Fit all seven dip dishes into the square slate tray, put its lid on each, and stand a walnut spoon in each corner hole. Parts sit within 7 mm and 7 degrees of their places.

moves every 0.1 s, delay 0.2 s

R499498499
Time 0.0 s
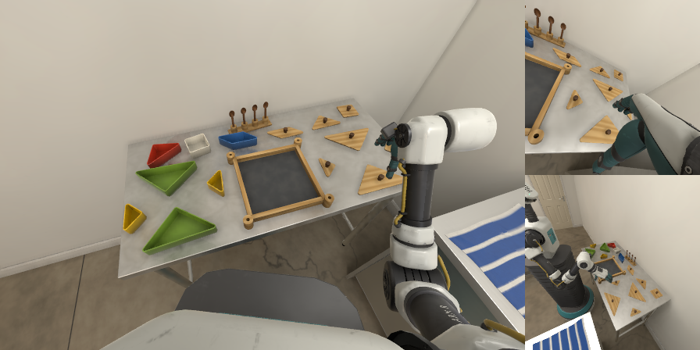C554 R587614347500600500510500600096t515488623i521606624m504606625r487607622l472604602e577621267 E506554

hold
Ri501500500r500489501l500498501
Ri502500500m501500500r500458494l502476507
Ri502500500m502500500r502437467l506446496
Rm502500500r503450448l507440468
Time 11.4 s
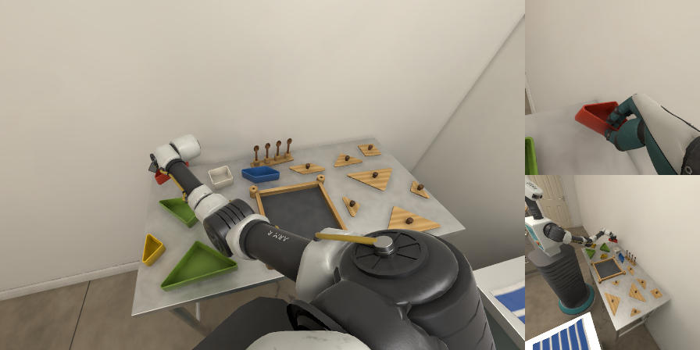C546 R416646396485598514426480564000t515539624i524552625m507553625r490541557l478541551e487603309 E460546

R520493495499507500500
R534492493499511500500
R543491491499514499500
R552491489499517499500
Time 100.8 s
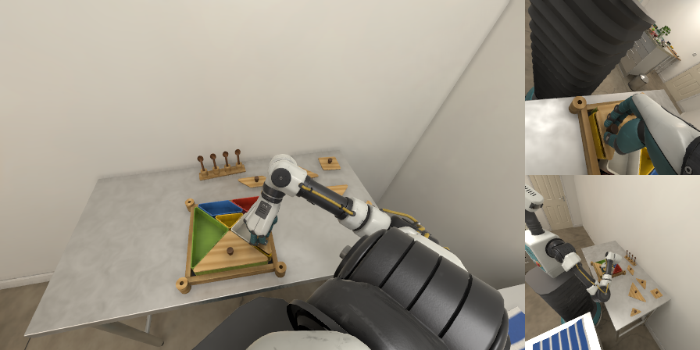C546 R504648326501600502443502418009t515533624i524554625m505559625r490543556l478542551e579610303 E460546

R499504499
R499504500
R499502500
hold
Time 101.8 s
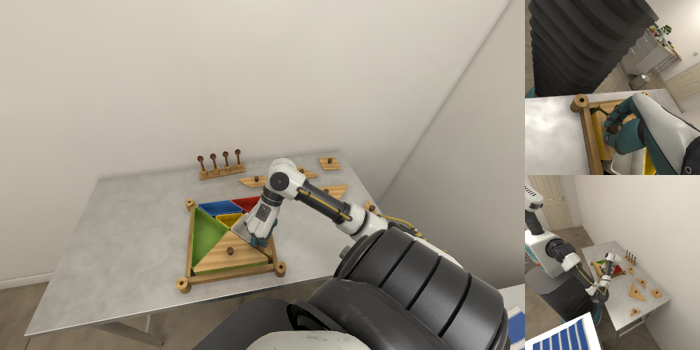C546 R505651326501600502443502418010t515532624i524554625m505560625r490543556l478542551e578613301 E460546

R499497500i500513500m501509500r500500504l501497503
R499488500t500497500i500509500m501505500r500499504l500499504
R498479502500501500500t500498500i499506500m501503500l500499503
R498479514500505500500t500498500m500502500r500497504l500501504
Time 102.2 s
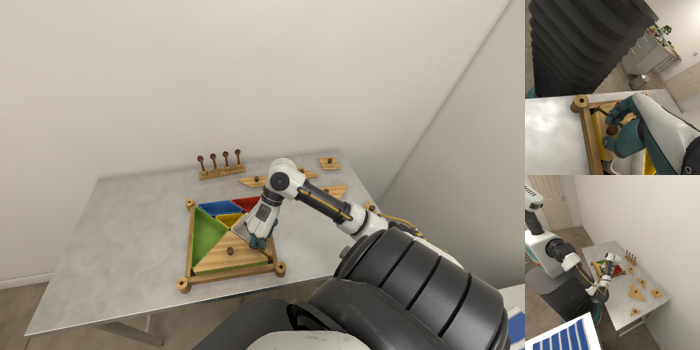C546 R505651326501600502443502418026t515525624i525565625m506568625r490542558l478540552e578613301 E460546

R497485529500510500500i500503500r500498504l501499504
R497492545500516500500r500499505l501499504
R499497556500521501500r500500502
R503499561500523501500r500500502
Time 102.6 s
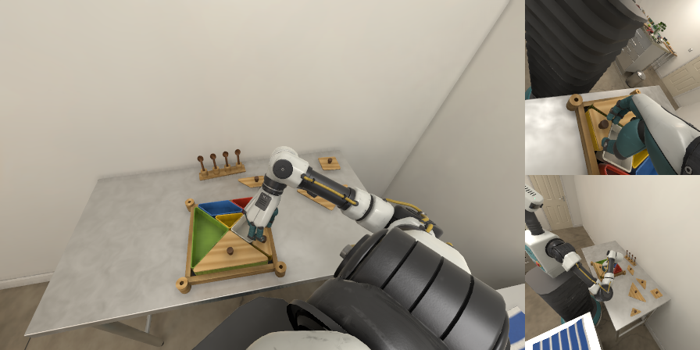C546 R504643332501600502437502422033t514523624i524571625m506571625r490540563l478540557e580605308 E460546

R508500562500524500500
R513502561500525500500
R518504559501525501500
R524505556501525500500
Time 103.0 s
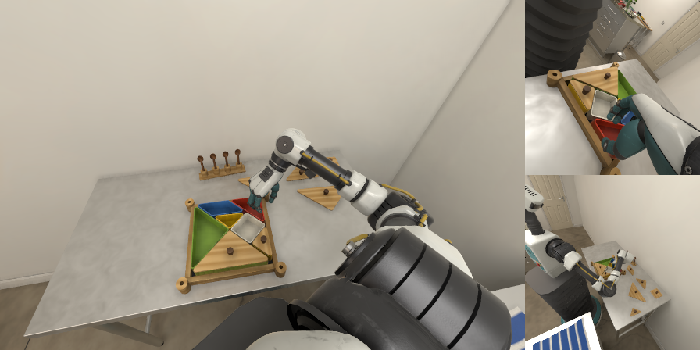C546 R506643356501600501416501446034t514523624i524572625m506571625r490540566l479539559e577602314 E460546

R529506554501526500500
R534508551501526500500
R539510549501525500500
R542511544500524500500
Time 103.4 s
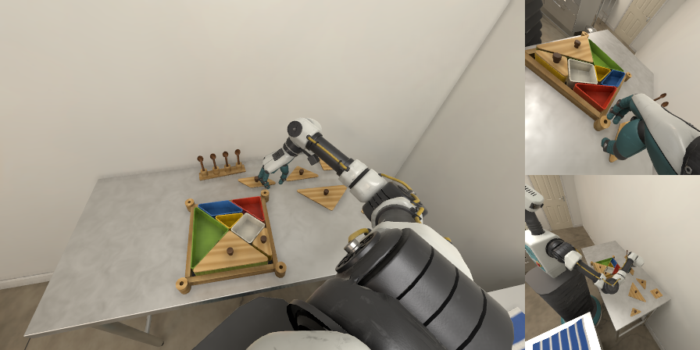C546 R515645380500600500402500480034t514523624i524572625m506571625r490540566l479539559e575599318 E460546

R544512540500523500500
R542512532501520500500
R536511525501516499500
R526509516501511499500
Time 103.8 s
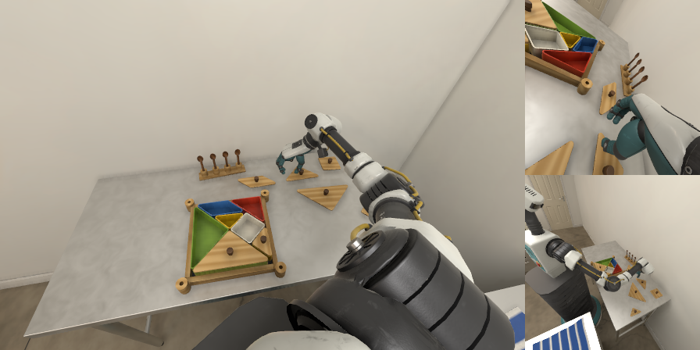C546 R532650400499600499401500515034t514523624i524572625m506571625r490540566l479539559e573596322 E460546

R516507509500507499500
R508503503
hold
hold
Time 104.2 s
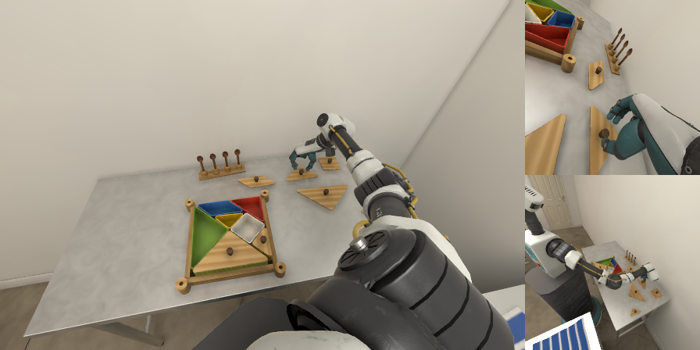C546 R544655408499600499405500532034t514523624i524572625m506571625r490540566l479539559e570595324 E460546

hold
R499498498501501500500
R499500498t501505500i500496500m500495500
R499506498500500500500
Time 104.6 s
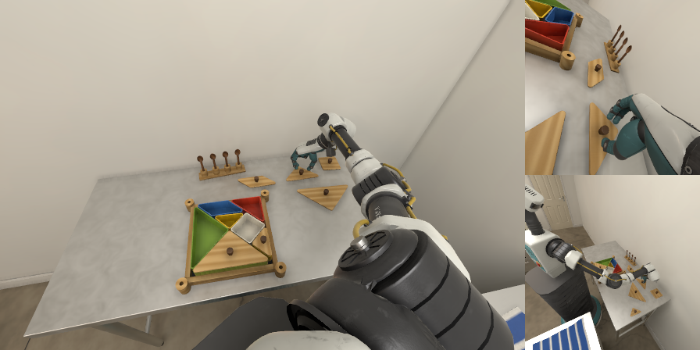C546 R544655409500600500406500533034t514523624i524572625m506571625r490540566l479539559e569595325 E460546

R498512498500499500500t500505500i500495500m500495500
R497514499t500504500i500495500m500495500
R498513499t500504500i500495500m500495500
R499507498t500504500i500495500m500495500
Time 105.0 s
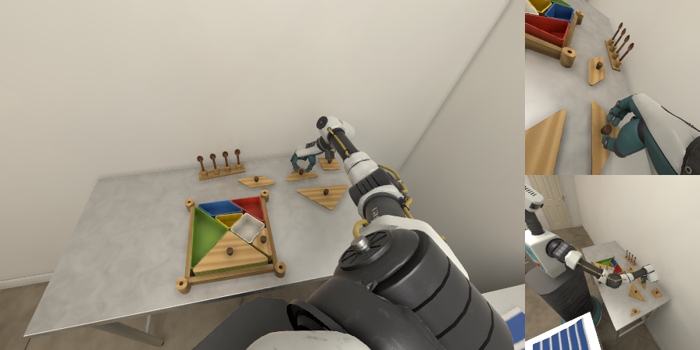C546 R544659409500600500406500533024t515528624i524567625m506566625r490540566l479539559e567596325 E460546

Rt500504500i500495500m500495500
Rt500504500i500495500m500495500
Rt500504500i500495500m500494500
R499498498t500503499i499499499m500498499
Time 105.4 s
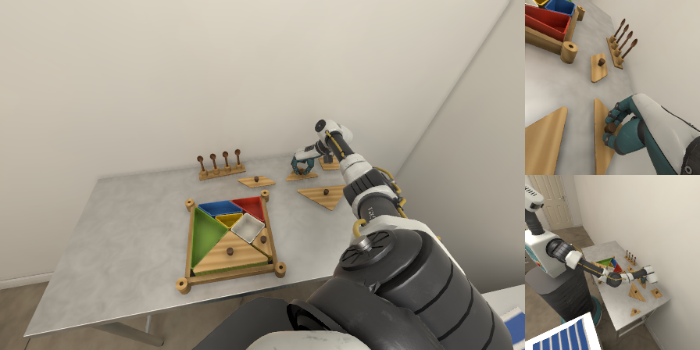C546 R544662409500600500405500533014t515532624i524561625m506560626r490540566l479539559e565597326 E460546

Rt501509497i499497498m500497497r500501498l500501499
Rt501514495i498495498m500495497r500500497l501500497
Rt501514495i499494498m500494497r500500497l501500497
Rt501513496i499493498m500493497r500500497l501500497
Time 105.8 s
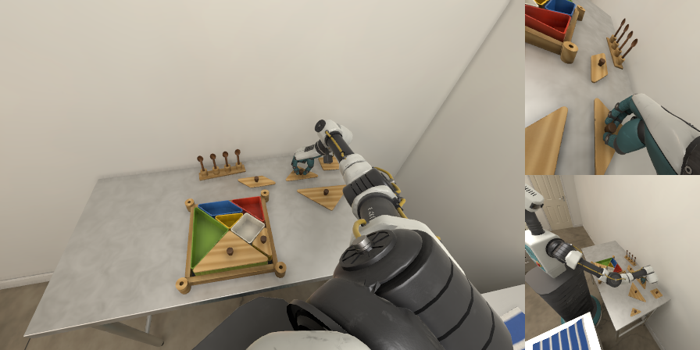C546 R544662409500600500405500533011t515533624i524560625m506558625r490540565l479539559e564597326 E460546

R500496498r500500497
R500488498r500500497l500500498
R500480498
R500474498r500500497l500500498
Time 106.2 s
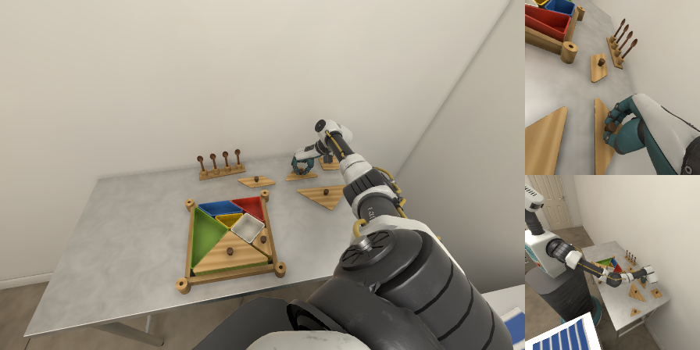C546 R544662409500600500406500533010t515534624i524559625m507558625r490540561l479539555e564597326 E460546

R499472498
R499474497r500501497l500501498
R499479498
R500488498
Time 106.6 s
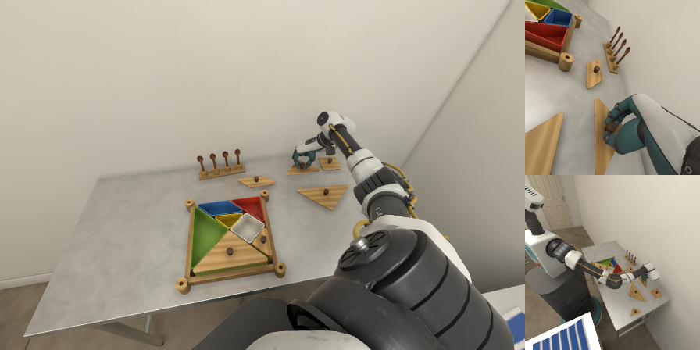C546 R544652409500600500405500533010t515534624i524559625m507558625r491540558l479539553e570594325 E460546

R499494498r499501499l500501499
hold
hold
Rr500502499l500501499
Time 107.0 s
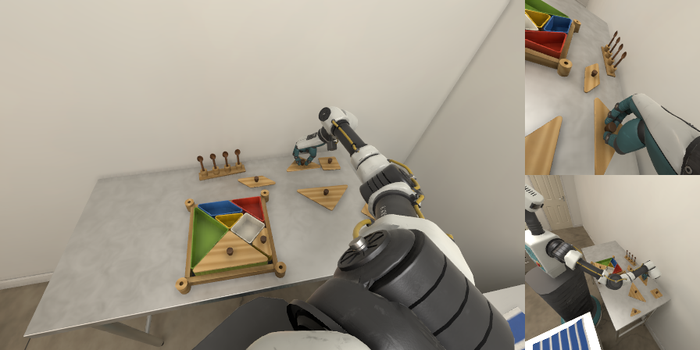C546 R544648409500600500406500533010t515534624i524559625m507558625r490541556l478541551e573592324 E460546

hold
hold
R500497497
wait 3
R491496498500502500500
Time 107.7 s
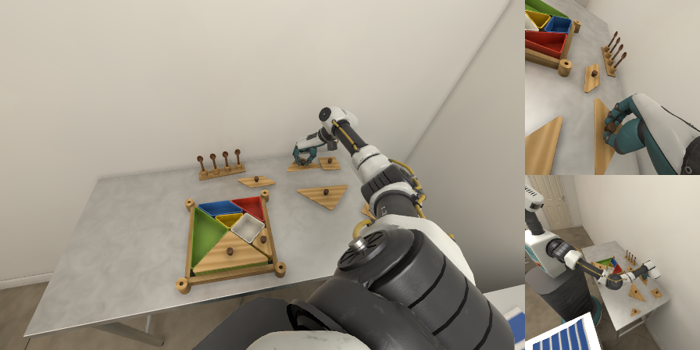C546 R544648409500600500405500533010t515534624i524559625m507558625r490543556l478542551e573592324 E460546

R480495496500505500500
R466493493500509500500
R457492490500512500500
R449492485500515500500
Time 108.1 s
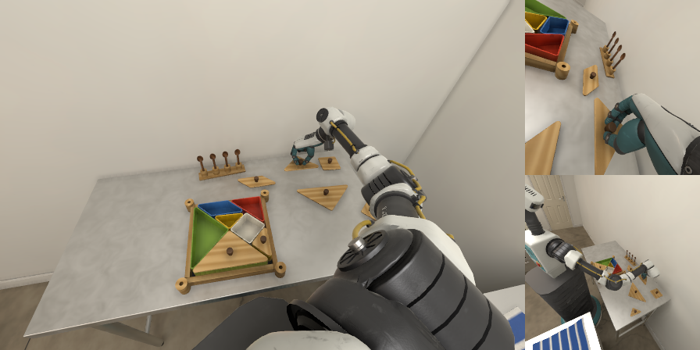C546 R540647408500600500407500536010t515534624i524559625m507558625r490543556l478542551e574593323 E460546

R445492479500517500500
R446493472500519500500
R451495465500519500500
R457497458500520501500
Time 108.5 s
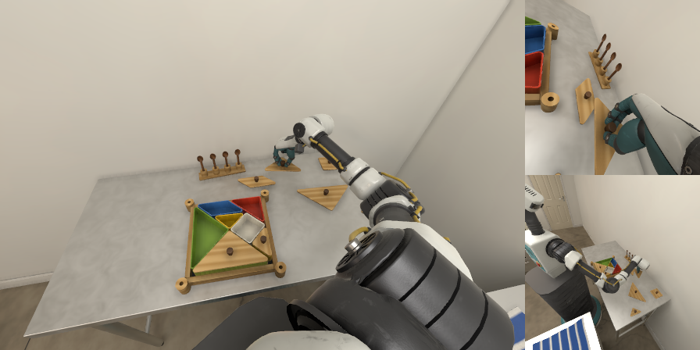C546 R520645403500600500416500554010t515534624i524559625m507558625r490543556l478542551e573601318 E460546

R462499453500520501500
R469501448500519500500
R476502446500518500500
R483502450500516500500
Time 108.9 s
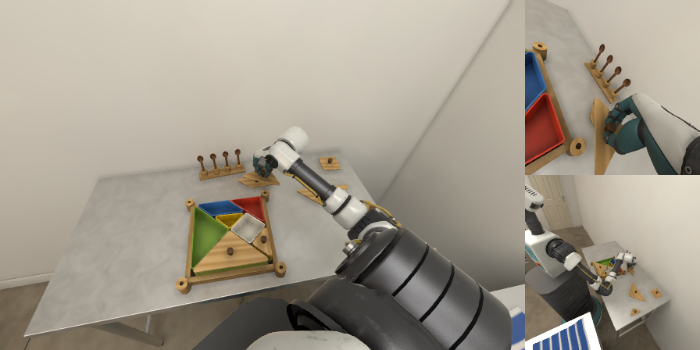C546 R502644386499600500434500575010t515534624i524559625m507558625r490543556l478542551e566616307 E460546

R490503458500512499500
R494503468499508499500
R497502479499505499500
R498500490
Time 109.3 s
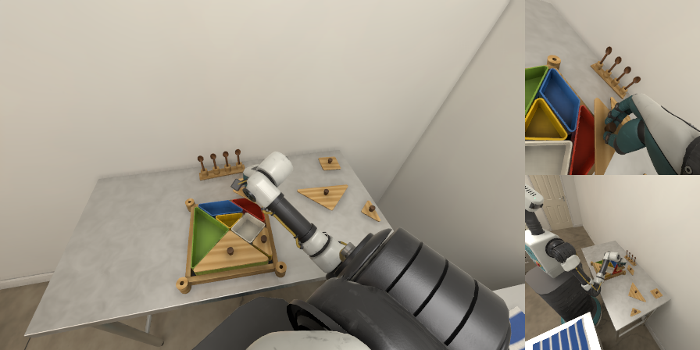C546 R494645366499600501453499588010t515534624i524559625m507558625r490543556l478542551e553630289 E460546

R499499497500501500500
hold
hold
hold
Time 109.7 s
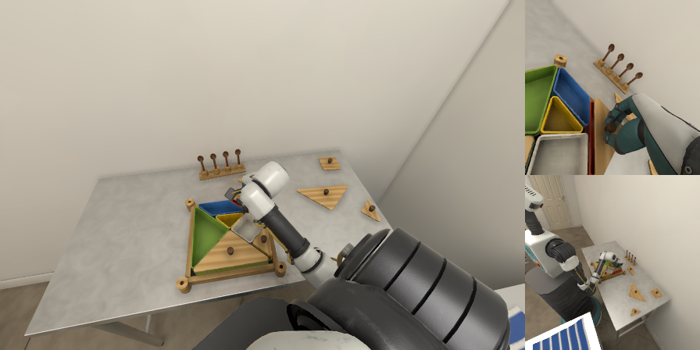C546 R494646360499600500458500591010t515534624i524559625m507558625r490543556l478542551e549633282 E460546

hold
hold
R498499500
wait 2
R499499500
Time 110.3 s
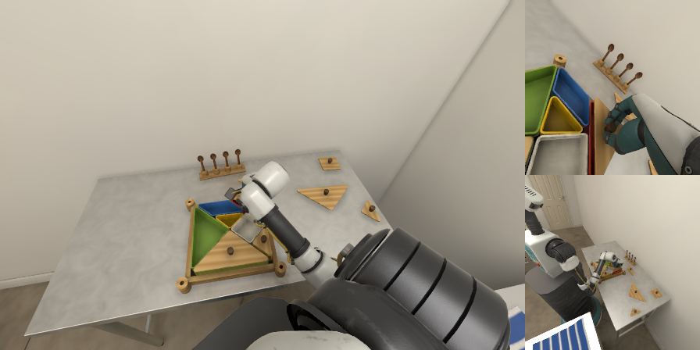C546 R494646361499600500458500591010t515534624i524559625m507558625r490543556l478542551e549633282 E460546

hold
hold
R499502498
R499505497501499499500
R499507497
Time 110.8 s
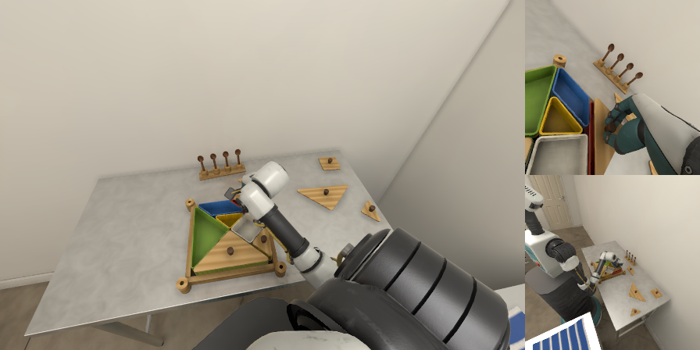C546 R493647361499600500458500591010t515534624i524559625m507558625r490543556l478542551e548633283 E460546

R499506498
R499506499
R499505500
R499503500
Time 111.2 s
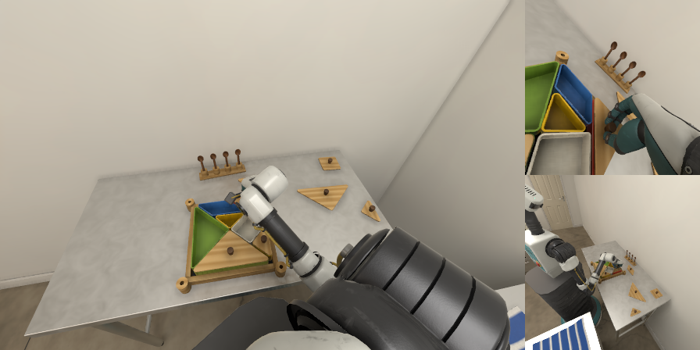C546 R493650360500600501457499590010t515534624i524559625m507558625r490543556l478542551e548634280 E460546

hold
hold
R499498499t500506498i499497499m499497499
Rt500499500i500499500m500499500
Rt500498500i500502500m500502500
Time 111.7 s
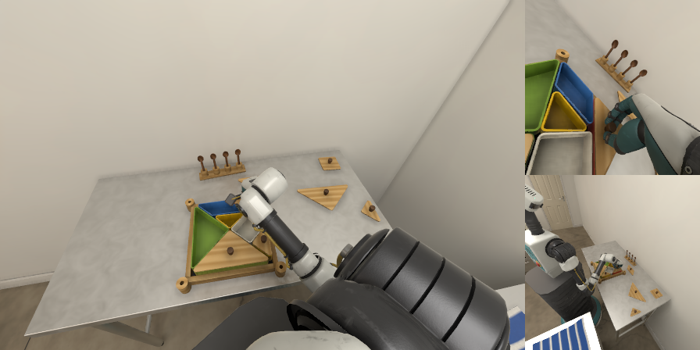C546 R493651360500600500457500590010t515534624i524559625m507558625r490543556l478542551e548634280 E460546

Rt500496500i500505500m501504500
Rt500493500i500509500m500510500r500499502l500499501
R499496499t500492500m500510500r500497503l501498505
R499488499t500496500i500504500m500506500r500499505l500499504
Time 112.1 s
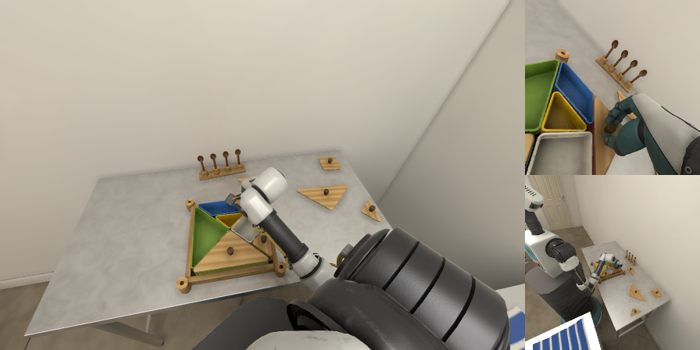C546 R493651360500600501457500590017t515530624i524563625m507561625r490543556l478542551e548634280 E460546

R501480501500501500500t500496500i499504500m500504500r500499503l501498504
R511479508500503500500r500501505l501499504
R522484517500506500500r500499505l501499504
R535490527500510500500r500499505
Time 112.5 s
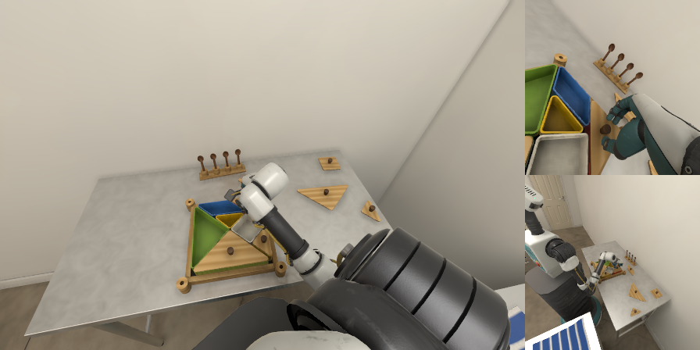C546 R494646361500600501458499591032t515524624i524570625m507570625r490541561l478539556e548634282 E460546

R542495532499513500500r500500502
R547498535500514500500r500500501l500500501
R546499535500514500500
R546500535500514500500
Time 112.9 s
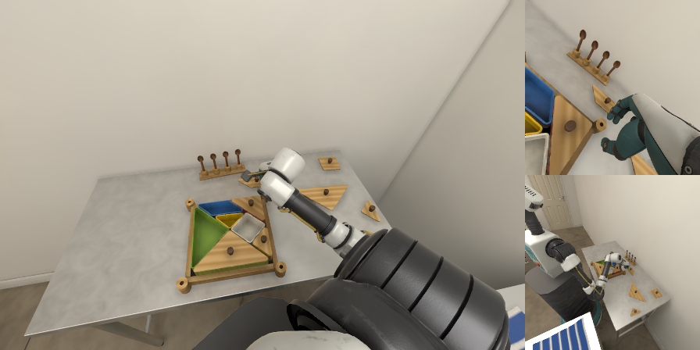C546 R509643373500600500473500596034t515522624i523571625m507571625r490540566l479539559e568622295 E460546

R547501537500514500500
R547502537501514500500
R547503537501514500500
R547505536501514500500
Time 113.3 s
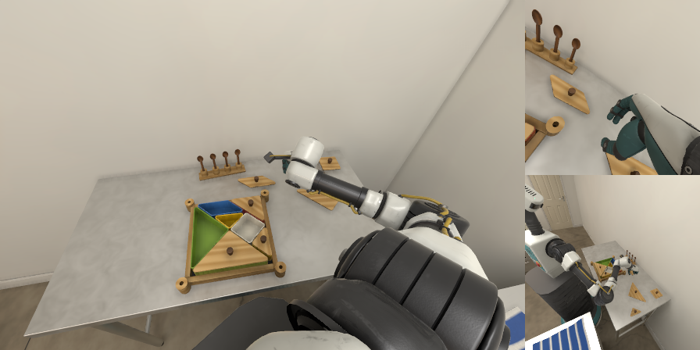C546 R529644388500600500492500600034t515522624i523571625m507571625r490540566l479539560e588599305 E460546

R547507536500514499500
R546508535500514499500
R546509535500514500500
R546510535501513499500
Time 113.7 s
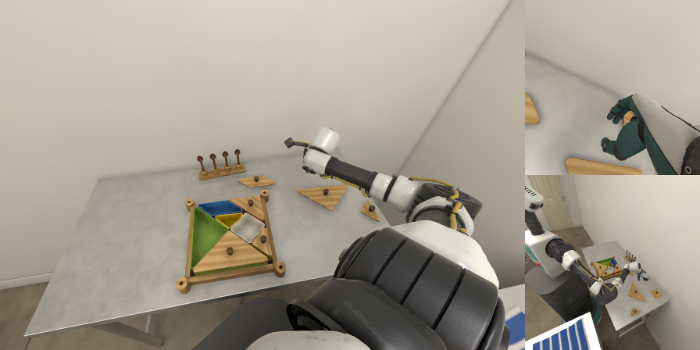C546 R549647404500600500513500599034t515522624i523571625m507571625r490540566l479539560e591590310 E460546

R545511534501513499500
R539512530501512499500
R532511525500510499500
R522508518500507499500
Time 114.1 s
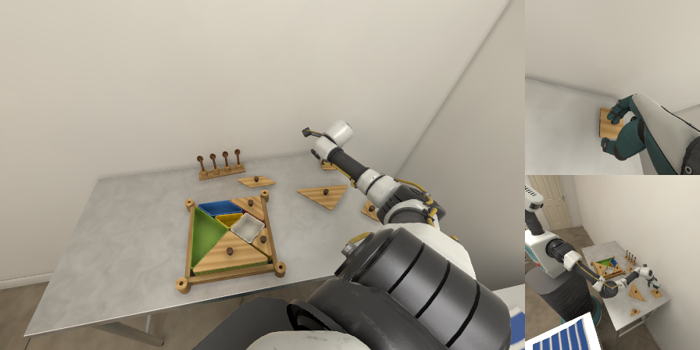C546 R569651419499600500532500595034t515522624i523572625m507571625r490540566l479539560e581598314 E460546

R513505511500504499500
R505502504
hold
hold
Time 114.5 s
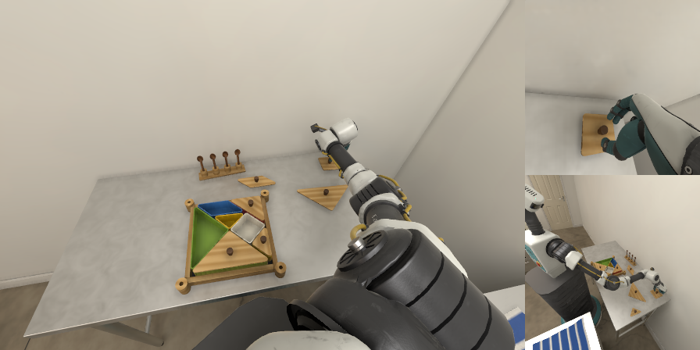C546 R578655426500600499540501591034t515522624i523572625m507571625r490540566l479539560e568600321 E460546

hold
hold
hold
R499497497
hold
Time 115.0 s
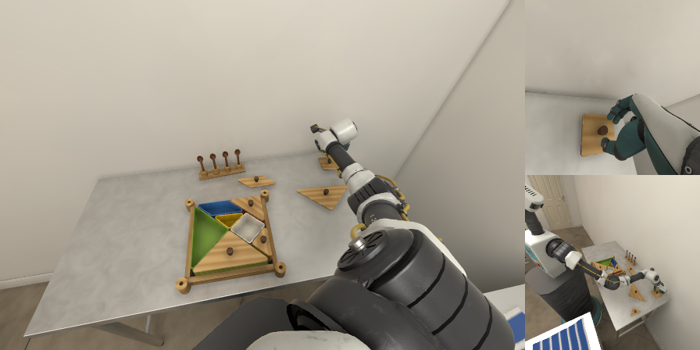C546 R578655426500600500540500592034t515522624i523572625m507571625r490540566l479539560e567600322 E460546

hold
hold
R498505500t500504500i500495500m500495500
R498512502
